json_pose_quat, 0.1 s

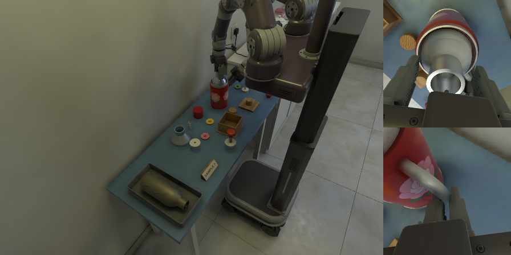R 396 -176 97, 50 50 -71, 70 -71 0, 11. L 396 -78 238, 0 -1 -100, 73 -68 0, 74. Base. Camera -191 932 982, 45 -55 -71, -82 -57 -8
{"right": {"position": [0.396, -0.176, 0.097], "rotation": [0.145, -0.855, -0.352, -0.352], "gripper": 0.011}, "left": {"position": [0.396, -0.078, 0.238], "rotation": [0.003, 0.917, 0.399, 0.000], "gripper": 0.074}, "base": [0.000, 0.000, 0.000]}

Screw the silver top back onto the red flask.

{"right": {"position": [0.396, -0.176, 0.098], "rotation": [0.142, -0.856, -0.352, -0.351], "gripper": 0.000}, "left": {"position": [0.396, -0.078, 0.244], "rotation": [0.003, 0.917, 0.398, 0.000]}}
